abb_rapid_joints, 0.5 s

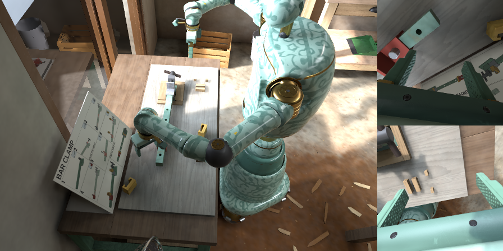R joints 86 64 -78 117 -132 116 15, 420 -296 197, 1 0 -100, -1 -100 0, 110. L joints 91 49 -92 83 -119 91 -43, 556 303 144, 9 -8 -99, 76 64 2, 74. Torso joints 355. Base. Camera 339 975 1171, 5 -62 -79, -100 -8 0
T_ROB_R: MoveAbsJ [86.0,63.5,-77.8,117.1,-131.7,115.7,14.9], vmax, fine, tool0;
T_ROB_R: g_MoveTo 109.6;
T_ROB_L: MoveAbsJ [91.2,48.9,-92.4,83.2,-118.7,91.3,-42.7], vmax, fine, tool0;
T_ROB_L: g_MoveTo 74.5;
Set_torso [355.5];
Set_base [0.0,0.0,0.0];

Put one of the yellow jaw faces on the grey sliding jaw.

T_ROB_L: MoveAbsJ [82.3,50.0,-85.5,63.2,-112.7,77.8,-41.0], vmax, fine, tool0;
Set_base [0.0,0.2,0.0];
